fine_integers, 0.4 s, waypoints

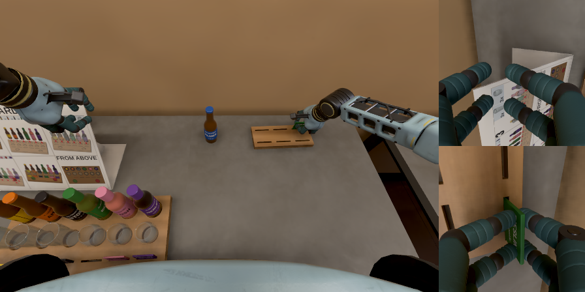R 604 -326 873, 39 2 -92, 92 4 39, 0, tips 18 -3 128, 19 11 132, -19 12 133, -19 -2 126. L 421 330 1124, 39 0 -92, -92 0 -39, 12, tips 19 1 128, 19 -27 131, -19 -27 131, -19 0 125. Base. Head 0 57. Camera 123 1 1469, 54 0 -84, 0 -100 0
60386,-32636,87301,19591,20507,4177,0,1821,-293,12806,1857,1128,13246,-1857,1218,13273,-1857,-153,12599,42084,33000,112418,-20030,20063,-4068,1194,1865,134,12796,1857,-2680,13118,-1857,-2695,13114,-1857,-25,12539,0,0,0,16,9993

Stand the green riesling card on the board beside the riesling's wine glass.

60372,-32619,90732,19592,20522,4187,0,1814,607,12335,1857,-421,12557,-1857,30,12829,-1857,844,12045,42057,32992,112442,-20030,20063,-4066,1254,1786,196,12823,1857,-2725,13145,-1857,-2741,13144,-1857,-34,12542,14,-15,0,30,9987
